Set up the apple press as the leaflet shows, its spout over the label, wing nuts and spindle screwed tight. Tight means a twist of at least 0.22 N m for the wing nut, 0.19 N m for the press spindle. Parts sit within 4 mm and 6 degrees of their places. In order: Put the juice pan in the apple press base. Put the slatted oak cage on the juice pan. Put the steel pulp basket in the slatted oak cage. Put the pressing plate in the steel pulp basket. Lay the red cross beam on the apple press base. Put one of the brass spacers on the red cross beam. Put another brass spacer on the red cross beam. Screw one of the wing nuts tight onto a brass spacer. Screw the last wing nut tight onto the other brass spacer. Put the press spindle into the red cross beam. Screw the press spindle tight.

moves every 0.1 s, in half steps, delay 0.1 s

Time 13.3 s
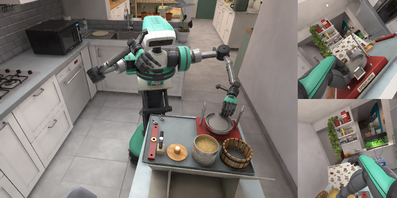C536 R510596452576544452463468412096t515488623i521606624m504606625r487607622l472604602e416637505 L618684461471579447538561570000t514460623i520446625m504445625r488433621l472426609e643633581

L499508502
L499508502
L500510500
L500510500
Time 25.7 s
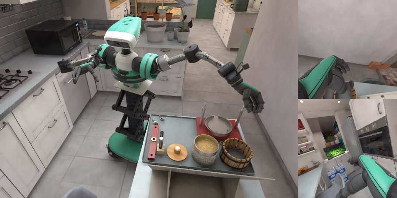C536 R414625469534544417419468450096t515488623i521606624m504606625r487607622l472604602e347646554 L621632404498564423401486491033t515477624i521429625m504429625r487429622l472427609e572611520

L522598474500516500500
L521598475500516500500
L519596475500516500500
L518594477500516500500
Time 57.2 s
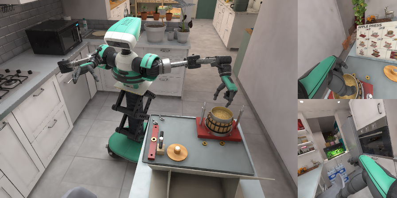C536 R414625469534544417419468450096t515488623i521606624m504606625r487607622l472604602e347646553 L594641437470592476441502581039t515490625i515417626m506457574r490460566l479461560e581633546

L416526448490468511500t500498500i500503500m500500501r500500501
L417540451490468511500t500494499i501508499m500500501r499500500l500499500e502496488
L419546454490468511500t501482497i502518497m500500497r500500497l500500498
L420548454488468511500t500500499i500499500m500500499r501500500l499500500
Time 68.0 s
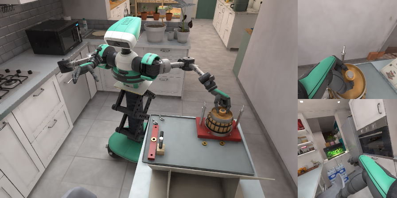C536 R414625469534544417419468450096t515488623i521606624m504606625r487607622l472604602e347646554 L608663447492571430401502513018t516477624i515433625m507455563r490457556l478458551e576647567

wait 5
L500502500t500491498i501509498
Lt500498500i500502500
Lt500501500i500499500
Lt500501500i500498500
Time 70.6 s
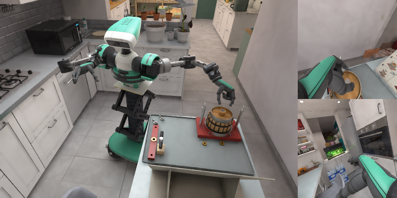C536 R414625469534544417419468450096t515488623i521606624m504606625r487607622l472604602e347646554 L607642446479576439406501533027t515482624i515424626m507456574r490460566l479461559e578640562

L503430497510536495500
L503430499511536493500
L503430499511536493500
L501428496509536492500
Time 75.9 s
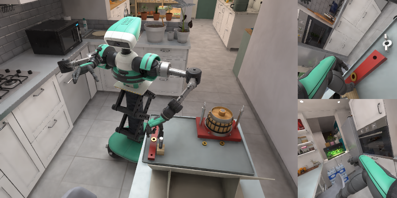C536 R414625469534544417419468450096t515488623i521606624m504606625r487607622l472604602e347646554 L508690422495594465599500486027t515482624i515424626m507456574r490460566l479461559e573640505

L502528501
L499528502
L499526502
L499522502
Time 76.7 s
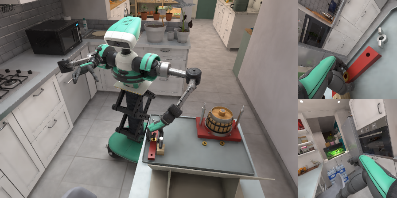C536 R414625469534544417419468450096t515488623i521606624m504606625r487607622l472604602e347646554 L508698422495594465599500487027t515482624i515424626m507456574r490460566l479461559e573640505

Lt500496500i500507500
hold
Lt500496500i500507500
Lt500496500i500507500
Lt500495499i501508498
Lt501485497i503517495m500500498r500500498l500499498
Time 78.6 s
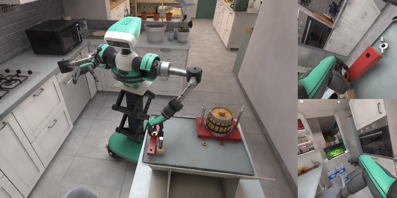C536 R414625468534544417419468450096t515488623i521606624m504606625r487607622l472604602e347646554 L509681427495594465599500486018t516477624i518432626m507455563r490458556l478459551e576638510

L523400533500492500500
L538406532502480501500
L554414527502470501500t503474492
L566424522500464500500
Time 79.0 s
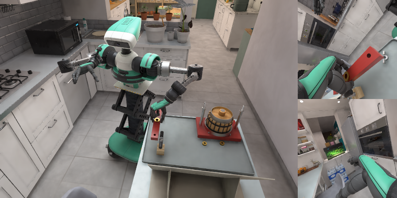C536 R414626468534544417419468450096t515488623i521606624m504606625r487607622l472604602e347646554 L515664433498594465600500496018t516477624i518432626m507455563r490457556l478458551e578637518

L576432517500462500500
L582436515500464500500
L582438513500464500500
L582440513501462498500
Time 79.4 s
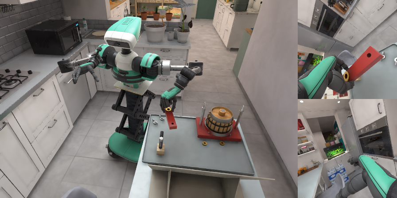C536 R414625468534544417419468450096t515488623i521606624m504606625r487607622l472604602e347646554 L532650436507594466598500522019t516477624i518432626m507455563r490457556l478458551e581635528

L582440513501462498500t503474492
L582440513500464500500
L582438513500464500500
L582438513501464498500
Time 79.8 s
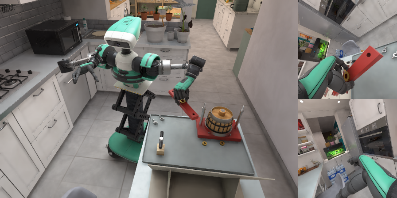C536 R414625468534544417419468450096t515488623i521606624m504606625r487607622l472604602e347646554 L550638439516594469588501547019t517477624i518433626m507455563r490457556l478458551e581633534

L584438514501462498500
L582440513500462500500
L582440513500462500500
L582440513501464498500
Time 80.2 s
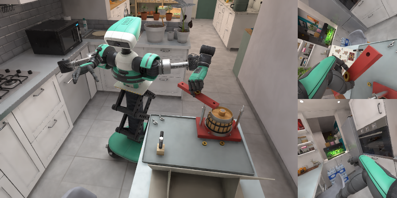C536 R414625468534544417419468450096t515488623i521606624m504606625r487607622l472604602e347646554 L570624442524594476569501572019t517477624i518433626m507455563r490457556l478458551e581630535

L582442513501464498500
L585446512501464498500
L586472508501464498500
L583512505501462498500t503474492
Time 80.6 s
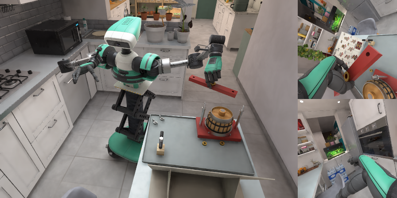C536 R414625468534544417419468450096t515488623i521606624m504606625r487607622l472604602e347646554 L588615445529594484548500588019t517477624i518433626m507455563r490457556l478458551e579625534

L571550501499462497500
L553578499499462497500
L537586496501466498500
L527582494500472500500
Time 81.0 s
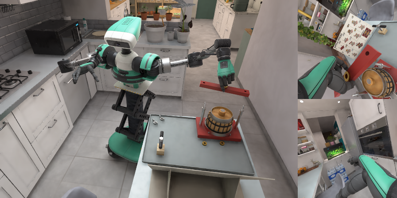C536 R415625468534544417419468450096t515488623i521606624m504606625r487607622l472604602e347646554 L600627445533594491526500597019t519477624i518433626m507455563r490457556l478458551e580628541

L520566496500480500500
L515548499
L508528501
L504510501
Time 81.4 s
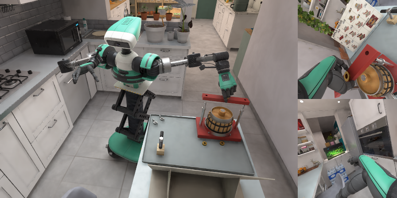C536 R415625468534544417419468450096t515488623i521606624m504606625r487607622l472604602e347646554 L605640444534594496514500599019t519477624i518433626m507455563r490457556l478458551e580630545

hold
hold
hold
hold
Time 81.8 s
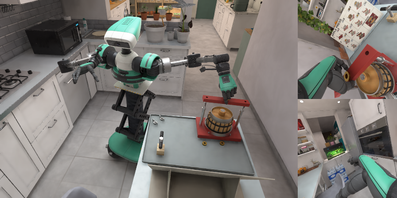C536 R415625468534544417419468450096t515488623i521606624m504606625r487607622l472604602e347646554 L606641444534594495514500599019t519477624i518433626m507455563r490457556l478458551e581630545

L497502501496502492500
L499506504494504485500
L499504504
L499498504499502497500
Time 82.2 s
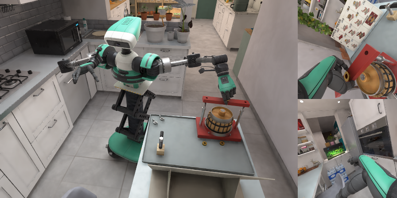C536 R415625468534544417419468450096t515488623i521606624m504606625r487607622l472604602e347646554 L606642444540591493516501599019t519477624i518433626m507455563r490457556l478458551e580631548

L497496501500502500500t500474492
hold
hold
L499498502501500503500
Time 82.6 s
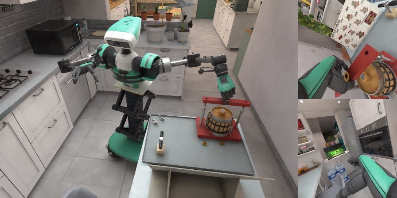C536 R415625468534544417419468450096t515488623i521606624m504606625r487607622l472604602e347646554 L606643444540591492517501599019t519477624i518433626m507455563r490457556l478458551e580631548

L501500503502500507500
L502502501503500505500
L500506500
L497508501
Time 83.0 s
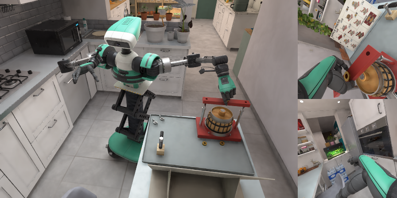C536 R415625468534544417419468450096t515488623i521606624m504606625r487607622l472604602e347646554 L606644444538592493517500599019t518477624i518433626m507455563r490457556l478458551e580631547

L499496502
hold
hold
hold
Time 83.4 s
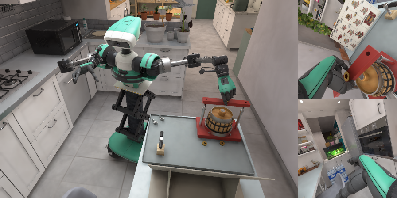C536 R414625468534544417419468450096t515488623i521606624m504606625r487607622l472604602e347646554 L606644444538592494516500599019t518477624i518433626m507455563r490457556l478458551e580631547

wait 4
L499498502500498500500
L497500501500494500500
L497502501500492500500
L497502501500498500500
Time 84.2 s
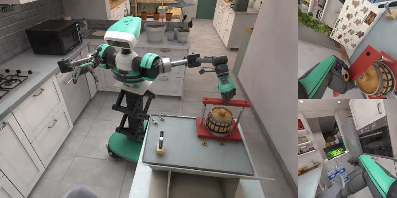C536 R414625468534544417419468450096t515488623i521606624m504606625r487607622l472604602e347646554 L606644445538592495514500599019t518477624i518433626m507455563r490457556l478458551e580631547

L497498501500504500500
L499498502500506500500
L499498502500506500500
L500500500500502500500
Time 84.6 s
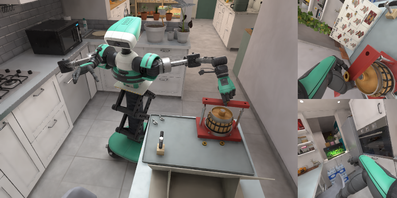C536 R415625468534544417419468450096t515488623i521606624m504606625r487607622l472604602e347646554 L606645445538592494516500599019t519477624i518432626m507455563r490457556l478458551e580631547

L502500501500498500500
L499500502500496500500
L499500502500496500500
L499500502
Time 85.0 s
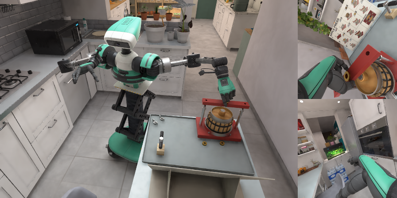C536 R414625468534544417419468450096t515488623i521606624m504606625r487607622l472604602e347646554 L606646445537593495515500599019t519477624i518433626m507455563r490457556l478458551e580631548

L497500501500502500500
hold
hold
hold
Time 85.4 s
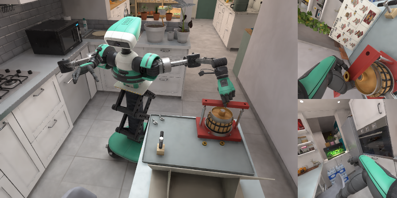C536 R415625468534544417419468450096t515488623i521606624m504606625r487607622l472604602e347646554 L606647445537593494515500599019t519477624i518433626m507455563r490457556l478458551e580632548

L499496502
L499500502
L499504502
L499506502
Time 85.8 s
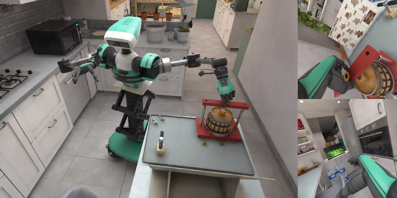C536 R414625468534544417419468450096t515488623i521606624m504606625r487607622l472604602e347646554 L606648445537593494515500599019t519477624i518433626m507455563r490457556l478458551e580632548

L499506502
L497506501
L497506501
L500506500
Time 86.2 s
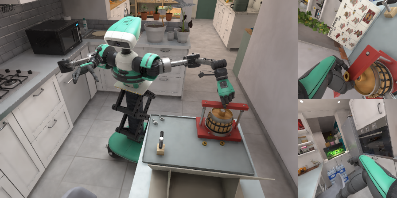C536 R415625468534544417419468450096t515488623i521606624m504606625r487607622l472604602e347646554 L606650445537593494515500599019t519477624i518433626m507455563r490457556l478458551e580632549

L500506500
L499506502
L499508502
L499510502
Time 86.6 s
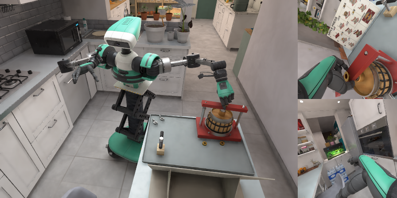C536 R414625469534544417419468450096t515488623i521606624m504606625r487607622l472604602e347646554 L606652445538593494515500599019t519477624i518433626m507455563r490457556l478458551e580633549

L500510500
L500506500t499474492
L499506502
hold
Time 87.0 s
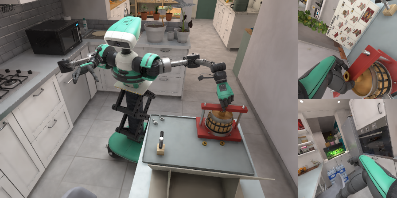C536 R414625468534544417419468450096t515488623i521606624m504606625r487607622l472604602e347646554 L606654445538592494515500599019t518477624i518432626m507455563r490457556l478458551e580633550

L500496500
L500496500
hold
hold
hold
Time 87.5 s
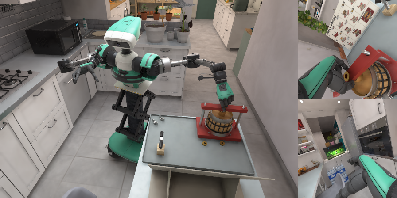C536 R414625468534544417419468450096t515488623i521606624m504606625r487607622l472604602e347646554 L606654445538593494515500599019t518477624i519432626m507455563r490457556l478458551e580633550

hold
Lt501475493i502526491
L500502500t500488498i500512497
Lt499500500i499500500
Lt500501500i500499500
L500500500t500501500i501499500
L500498500t500502500i500499500
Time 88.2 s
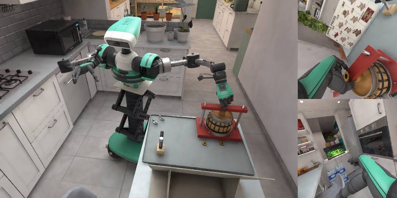C536 R414625469534544417419468450096t515488623i521606624m504606625r487607622l472604602e347646554 L606654445538593494515500599022t518480625i518430626m507455563r490457556l478458551e580633550

L500494500t500503500i500497500
L499482502t499506500i499492500m500501505r500502503l500501501
L499468502t498504500i498493500m500502507r500502506l501502505
L500460500i498496499m500502508r500501505l500501504
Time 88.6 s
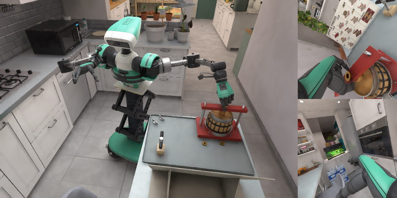C536 R414625469534544417419468450096t515488623i521606624m504606625r487607622l472604602e347646554 L606650445537593494515500599030t517484625i517423626m507456567r490459559l478460553e580632549

L500462500m499500506r500500503l501502504
L500476500t499500500r500500502l501501504
L500492500i499500500m500499502r500500502l501501504
Lr500500502l500500502
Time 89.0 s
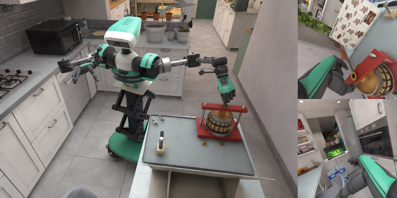C536 R414625469534544417419468450096t515488623i521606624m504606625r487607622l472604602e347646554 L606645445537593494515500599031t515485625i515422625m506456573r490459563l479461559e580631548

Lt500499500m500500501r500500502l500500501
Lr500500502
Ll500500501
Lt500501500i500498500
Lt500507501i500491501
Lt500516501i500482501
Lt500523499i501477499
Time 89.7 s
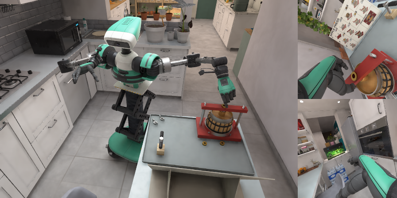C536 R414625469534544417419468450096t515488623i521606624m504606625r487607622l472604602e347646554 L606645445537593494515500599043t515492626i515412627m506456574r490459565l479461560e580631548

Lt500520497i501483497
hold
hold
hold
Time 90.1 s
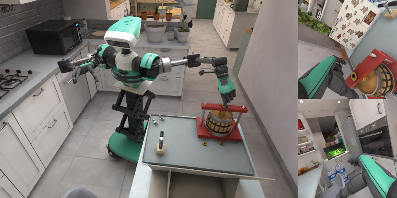C536 R414625469534544417419468450096t515488623i521606624m504606625r487607622l472604602e347646554 L606645445537593494515500599071t515512623i516395624m506456574r490459565l479461560e580631548

hold
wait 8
L500474500500496500500t500492502i500509502
L501444498499490497500t500486502i500514502
L499420491499480496500t500485500i499516496
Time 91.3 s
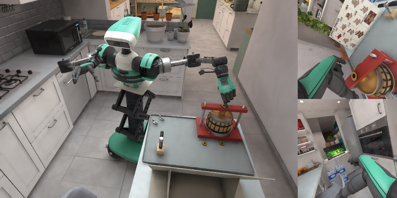C536 R415625469534544417419468450096t515488623i521606624m504606625r487607622l472604602e347646554 L606640444538592495512500599060t515505624i516404625m506456574r490459565l479461560e580629546

L499404485499472496500t500488495i500512491
L500398475499468496500t499490488i500511484
L501402466500468494500t500489484i501510487
L500420456502472494500t501491487i501505492
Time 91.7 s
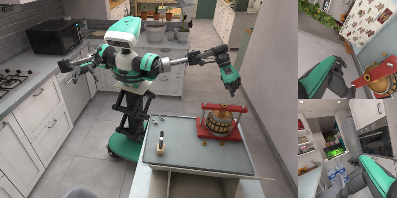C536 R414625469534544417419468450096t515488623i521606624m504606625r487607622l472604602e347646554 L606620440540591503491500600034t515488613i516422610m506456574r490459565l479461560e578620533

L501438448502476494500t501495493i501503498
L502460444500476494500t500497498i500503500
L503500435500472494500i500501500
L502540431500470494500t500494499i500504499m500500499r500500499l500500499
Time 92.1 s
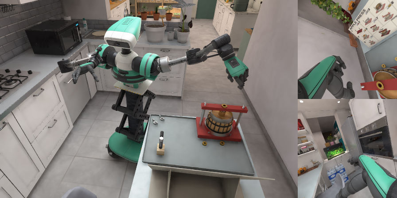C536 R414625469534544417419468450096t515488623i521606624m504606625r487607622l472604602e347646554 L606612428541590513472499596026t516482607i516426608m506456574r490459565l479461560e571611518

L503576446500468494500t501498500i500501500m501500500r500500501l501500500
L503596467500468494500t501498499i501504499m500500499r499500500l500500499
L501606484502468494500t500501500i500499500m500500501r500500501l500499500
L503606492502468494500e506526487
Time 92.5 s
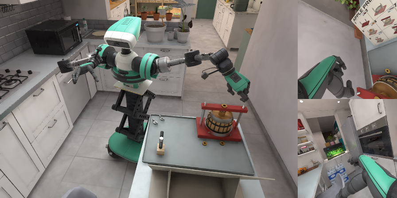C536 R414626468534544417419468450096t515488623i521606624m504606625r487607622l472604602e347646554 L606628421540589522453499588021t517479606i517429607m506456574r490459566l479461559e570615511

L502606494504468495500l500500501e501522484
L499608496504468495500
L499608497504466495500
L501606496503468497500
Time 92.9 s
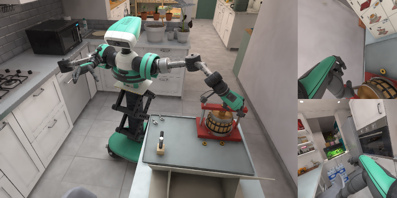C536 R414625469534544417419468450096t515488623i521606624m504606625r487607622l472604602e347645554 L607654420536586535431500572023t516480606i517427607m506456575r490459566l478461560e570621506

L501600496503470497500e490542461
L503594499503470497500e486536461
L502586501505472497500e481526464
L503576499505476497500e471502461
